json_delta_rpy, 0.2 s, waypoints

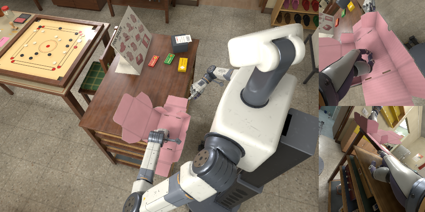R 360 -369 741, 17 43 -88, 31 83 47, 0, tips 33 78 94, 27 143 97, 5 40 64, -10 38 59, -22 37 55. L 356 52 841, -7 15 -99, -35 92 16, 0, tips 33 -78 95, 29 -110 121, 5 -40 64, -10 -37 59, -22 -38 54. Base. Camera 83 432 1965, 32 -44 -84, -86 -50 -7

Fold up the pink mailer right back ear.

{"right": {"position": {"x": 7.5, "y": 17.3, "z": 18.2}, "rotation": {"roll": 0.5, "pitch": 0.0, "yaw": -0.3}, "thumb": {"thumb_x": 0.1, "thumb_y": -0.1, "thumb_z": 0.0}, "index": {"index_x": 0.3, "index_y": 0.9, "index_z": -0.7}, "middle": {"middle_x": 0.0, "middle_y": 0.0, "middle_z": -0.1}, "ring": {"ring_x": -0.1, "ring_y": 0.0, "ring_z": -0.1}, "little": {"little_x": 0.4, "little_y": -0.2, "little_z": 0.5}}, "left": {"position": {"x": -0.8, "y": 1.4, "z": -7.4}, "rotation": {"roll": 2.1, "pitch": 0.7, "yaw": 0.1}, "thumb": {"thumb_x": -0.1, "thumb_y": 0.1, "thumb_z": 0.0}, "index": {"index_x": 0.0, "index_y": -1.6, "index_z": -0.1}, "middle": {"middle_x": 0.1, "middle_y": -0.6, "middle_z": -0.5}, "ring": {"ring_x": 0.0, "ring_y": 0.3, "ring_z": 0.6}, "little": {"little_x": 0.1, "little_y": 0.0, "little_z": -0.1}}, "base": {"forward": 0.0, "left": 0.1, "turn_left": 0.0}}
